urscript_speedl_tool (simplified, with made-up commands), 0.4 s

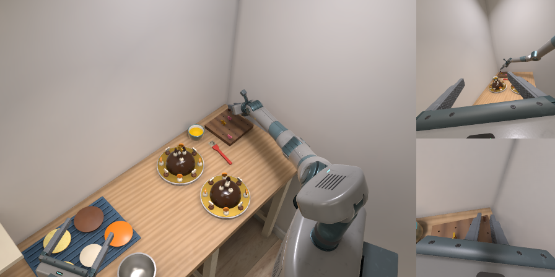R 200 1365 1449, -33 62 71, 91 0 42, 25. L -312 1005 502, 27 7 96, 96 8 -28, 128. Base. Camera 2342, 3 75 66, 100 -5 0

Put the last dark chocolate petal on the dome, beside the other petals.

right: speedl(in_tool([0.002, -0.002, -0.001, 0.00, 0.00, 0.00]), a=5)
right: rq_move(205)
left: speedl(in_tool([0.000, 0.000, 0.000, 0.00, 0.00, 0.00]), a=5)
left: rq_move(0)
set_base([0.000, 0.000, 0.000])
